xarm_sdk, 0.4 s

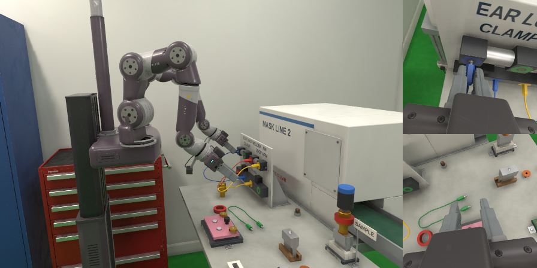R 382 -283 241, 74 -9 -67, -13 -99 -1, 33. L 550 214 200, 72 0 -69, 0 -100 0, 14. Base. Camera 69 -1228 594, 21 96 -19, 98 -22 -3
right.set_servo_cartesian([382.0, -282.5, 241.3, -179.4, -48.0, -7.9])
right.set_gripper_position(302)
left.set_servo_cartesian([549.7, 214.3, 199.6, 179.6, -46.0, 0.1])
left.set_gripper_position(130)
base.move(0.0, 0.0, 0.0)

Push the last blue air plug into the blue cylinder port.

right.set_servo_cartesian([381.4, -282.5, 241.5, -179.4, -48.0, -7.9])
left.set_servo_cartesian([568.9, 214.5, 203.6, 179.7, -48.5, 0.0])
left.set_gripper_position(3)
